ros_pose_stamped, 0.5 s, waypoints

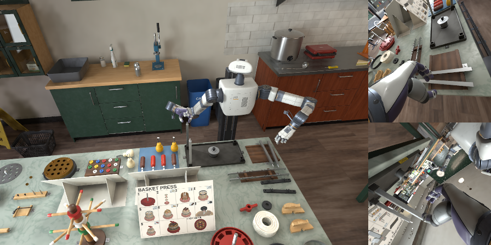R 249 -461 201, 100 2 0, -2 100 -2, 36, tips 15 21 124, 24 72 125, 6 72 125, -10 40 66, -21 39 59. L 497 204 144, -17 5 -98, -41 90 11, 30, tips 15 -24 124, 24 -69 125, 6 -69 125, -10 -40 66, -22 -39 59. Base. Camera 1623 -580 1274, -78 6 -62, 10 99 -3
right_pose: {position: {x: 0.2492, y: -0.4607, z: 0.2006}, orientation: {x: -0.014, y: 0.708, z: 0.002, w: 0.706}}
right_gripper: {position: 0.0358}
right_thumb: {thumb_x: 0.0151, thumb_y: 0.0214, thumb_z: 0.1243}
right_index: {index_x: 0.0241, index_y: 0.0719, index_z: 0.1250}
right_middle: {middle_x: 0.0065, middle_y: 0.0725, middle_z: 0.1253}
right_ring: {ring_x: -0.0099, ring_y: 0.0401, ring_z: 0.0662}
right_little: {little_x: -0.0214, little_y: 0.0387, little_z: 0.0594}
left_pose: {position: {x: 0.4968, y: 0.2035, z: 0.1445}, orientation: {x: 0.215, y: -0.973, z: -0.041, w: 0.079}}
left_gripper: {position: 0.0302}
left_thumb: {thumb_x: 0.0151, thumb_y: -0.0240, thumb_z: 0.1242}
left_index: {index_x: 0.0239, index_y: -0.0692, index_z: 0.1251}
left_middle: {middle_x: 0.0058, middle_y: -0.0692, middle_z: 0.1254}
left_ring: {ring_x: -0.0095, ring_y: -0.0400, ring_z: 0.0661}
left_little: {little_x: -0.0216, little_y: -0.0386, little_z: 0.0593}
base: {forward: 0.0000, left: 0.0000, turn_left: 0.000}

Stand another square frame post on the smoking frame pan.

right_pose: {position: {x: 0.2490, y: -0.4606, z: 0.2006}, orientation: {x: -0.014, y: 0.708, z: 0.002, w: 0.706}}
right_thumb: {thumb_x: 0.0149, thumb_y: 0.0215, thumb_z: 0.1243}
right_index: {index_x: 0.0241, index_y: 0.0718, index_z: 0.1250}
right_middle: {middle_x: 0.0064, middle_y: 0.0732, middle_z: 0.1252}
right_ring: {ring_x: -0.0100, ring_y: 0.0401, ring_z: 0.0661}
right_little: {little_x: -0.0211, little_y: 0.0387, little_z: 0.0596}
left_pose: {position: {x: 0.4921, y: 0.1274, z: 0.0578}, orientation: {x: 0.000, y: -0.992, z: 0.000, w: 0.129}}
left_gripper: {position: 0.0303}
left_thumb: {thumb_x: 0.0152, thumb_y: -0.0236, thumb_z: 0.1246}
left_index: {index_x: 0.0239, index_y: -0.0687, index_z: 0.1256}
left_middle: {middle_x: 0.0058, middle_y: -0.0694, middle_z: 0.1255}
left_ring: {ring_x: -0.0095, ring_y: -0.0399, ring_z: 0.0661}
left_little: {little_x: -0.0214, little_y: -0.0386, little_z: 0.0592}
